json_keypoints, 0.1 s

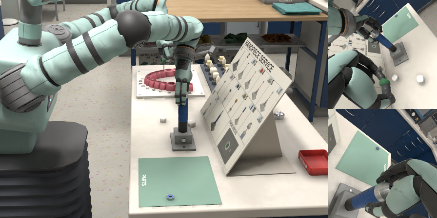R 497 -82 142, 0 0 -100, -34 -94 0, 36, tips 13 15 105, 20 64 105, 5 64 105. L 455 130 184, 0 0 -100, -34 94 0, 3, tips 15 -27 90, 15 -48 92, 5 -37 55. Base. Camera 367 -1280 642, 6 91 -40, 100 -6 0
{"right": {"points": [496.7, -81.7, 262.4, 506.1, -55.1, 142.4, 487.0, -108.0, 142.3], "thumb": [12.7, 15.0, 104.5], "index": [19.8, 64.2, 105.4], "middle": [5.2, 63.7, 105.1]}, "left": {"points": [454.9, 130.3, 304.5, 451.4, 140.7, 184.4, 459.2, 119.1, 184.5], "thumb": [14.8, -26.9, 90.2], "index": [15.3, -48.2, 91.8], "middle": [5.4, -36.8, 55.0]}, "base": [0.0, 0.0, 0.000]}

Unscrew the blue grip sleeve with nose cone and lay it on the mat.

{"right": {"points": [496.6, -81.8, 262.1, 505.5, -56.2, 142.2, 487.4, -106.5, 142.0], "thumb": [12.7, 18.0, 104.5], "index": [19.8, 61.1, 105.4], "middle": [5.2, 61.7, 105.0]}, "left": {"points": [454.9, 130.2, 304.5, 451.9, 139.3, 184.4, 458.8, 120.5, 184.5], "thumb": [15.4, -30.1, 89.0], "index": [16.3, -44.8, 90.4], "middle": [5.4, -36.8, 55.4]}, "base": [-0.1, -0.1, 0.000]}
